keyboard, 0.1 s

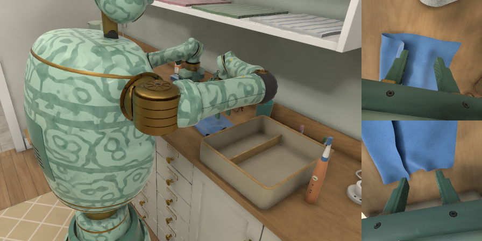R 186 526 993, 1 100 0, 85 -1 53, 46. L 62 528 1186, 0 100 -1, 84 1 54, 44. Base. Camera 600, 2 49 87, 100 -3 0

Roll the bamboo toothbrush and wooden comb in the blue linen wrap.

R> d3 f1 w3 L> d3 f1 w2
